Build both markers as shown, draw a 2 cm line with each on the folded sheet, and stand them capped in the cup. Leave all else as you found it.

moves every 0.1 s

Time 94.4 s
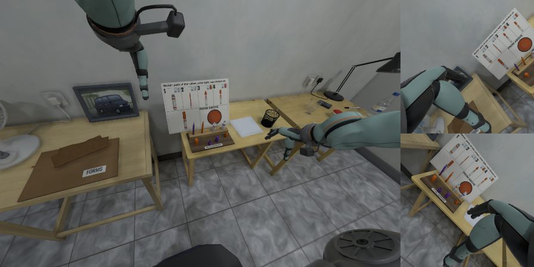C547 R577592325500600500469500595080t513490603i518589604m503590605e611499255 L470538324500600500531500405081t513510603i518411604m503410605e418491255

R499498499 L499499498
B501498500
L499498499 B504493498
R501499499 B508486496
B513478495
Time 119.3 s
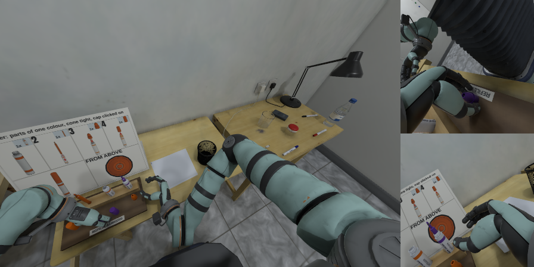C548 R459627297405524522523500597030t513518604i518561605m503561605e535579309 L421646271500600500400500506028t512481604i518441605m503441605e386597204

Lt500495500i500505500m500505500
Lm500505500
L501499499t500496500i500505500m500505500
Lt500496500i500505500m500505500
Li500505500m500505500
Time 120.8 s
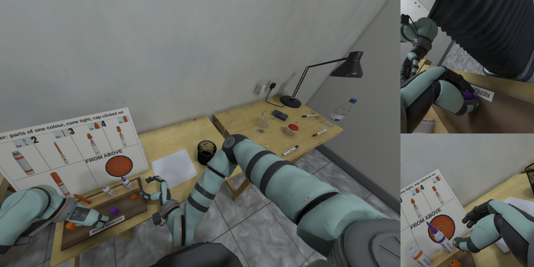C548 R459627297405524522523500597030t513518604i518561605m503561605e535579309 L421646271500600500400500506014t513475604i518449605m503448605e386597204

R489507502 L501481501
R482512503 L503472503500497500500
R477515504 L505463506500495500500
R478512505500501500500 L505455509500494500500t500493499
R482507504 L507452511500492499500t500492498m501504499e490481512
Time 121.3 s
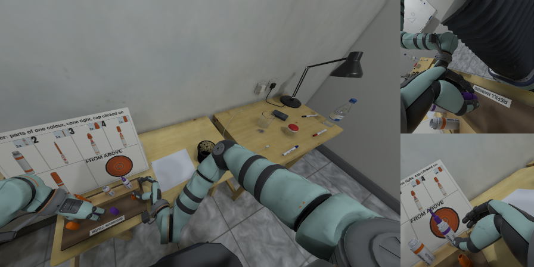C548 R449634299405524523523500597030t513518604i518561605m503561605e526581304 L423629274499600500400499499013t513474604i518450604m503448605e380588207

R484503503 L511455517500489499500t500491498i499504499
R484500503 L515461524500486500500t500491497
R486500503 L519474533500481500500i499505499
R490499502 L523486539501478499500m500505498
R495498501 L523493540501479499500
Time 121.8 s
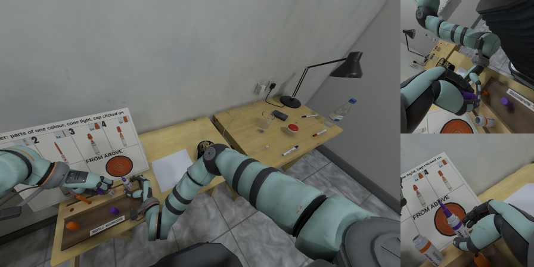C548 R440636301406524523523500597030t513518604i518561605m503561605e520581300 L431612289500600500405500469013t513473604i517450605m503447605e379584220

R499498500 L521497536501480500500e514512529
L517498526501485500500
L511499516501491500500
L505499508501495500500
Lt500493498i500503499
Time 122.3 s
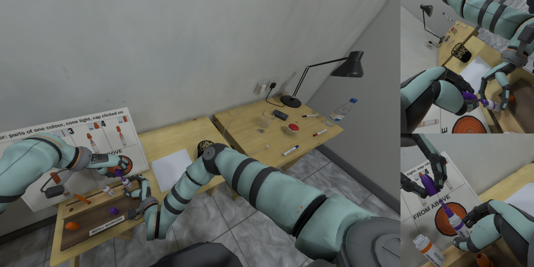C548 R439635301406524523523500597030t513518604i518561605m503561605e520580300 L438611301500600500415500448012t513474604i517450605m503448605e384586230

L501498499501500500500t500494499m501504499
hold
Rt500502500i500497500m500498500
Rt500504500i500495500m500496500 Li500502499
Ri500495500m500496500
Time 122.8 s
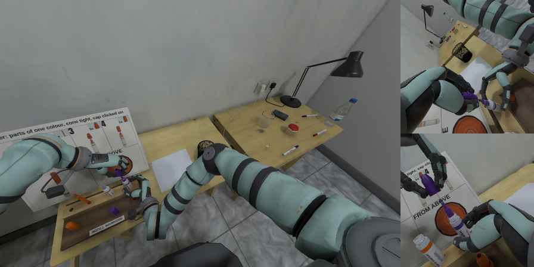C548 R439635301406524523523500597029t513518604i518560605m504560605e520580300 L438611302500600500415500447013t513474604i518450605m504448605e384587230

Rt500503500i500495500m500496500
Rt500503500i500495500m500496500
Ri500495500m500496500
Rt500503501i500494500m500496501
Rt500503500i500496500m500496500
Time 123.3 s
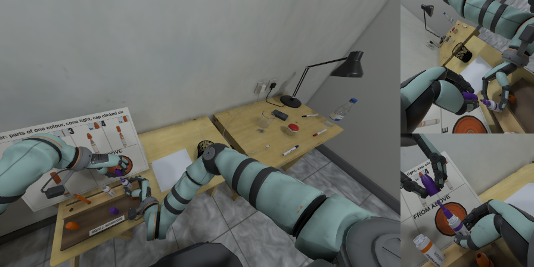C548 R439635301406524523523500597017t513522604i518552606m504553605e520580300 L438611302500600500415500447013t513474604i518449605m504448605e384587230

Rt500499500i500500499m500495500
Rt500505499i500496499m500498499
Rt501512497i499491497m500497498
Rt501520494i499487496m500495497
Rt502520493i499487495m500494497
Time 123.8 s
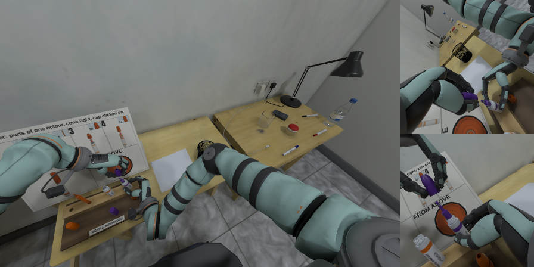C548 R439635301406524523523500597015t513523604i518550606m503552605e520580300 L438611302500600500415500447013t513474604i518449605m504448605e384587230

Ri499487495
Rt502519494
Ri500486495m500493497
hold
L502499499501500500500
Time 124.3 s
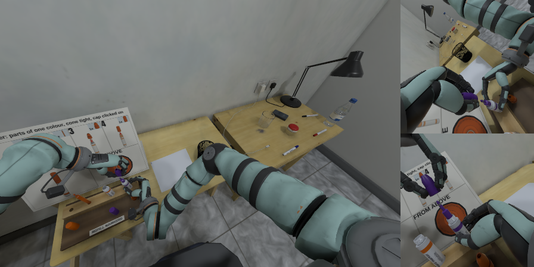C548 R439635301406524523523500597014t513524604i518550606m503552605e520580300 L438611302500600500415500447013t513474604i518449605m504448605e384587230

L501502495504500500500
L501505492507500501500
L501509493507500501500
L501514496
L501517499501500500500
